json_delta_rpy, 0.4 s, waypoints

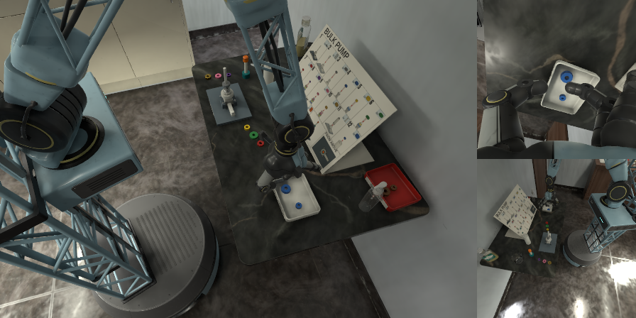R 497 -273 809, -2 0 -100, 100 1 -2, 29, tips 0 -27 158, 30 124 157, 0 25 160, -30 125 157. Camera 202 -561 1551, 27 48 -83, 84 -54 -4

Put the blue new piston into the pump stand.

{"arm": {"position": {"x": 4.5, "y": -2.9, "z": -4.0}, "rotation": {"roll": 2.4, "pitch": 0.2, "yaw": 41.1}, "grip": 0.20, "thumb": {"thumb_x": 0.0, "thumb_y": 0.2, "thumb_z": 0.1}, "index": {"index_x": 0.0, "index_y": 0.1, "index_z": 0.1}, "middle": {"middle_x": 0.0, "middle_y": 0.1, "middle_z": -0.1}}}
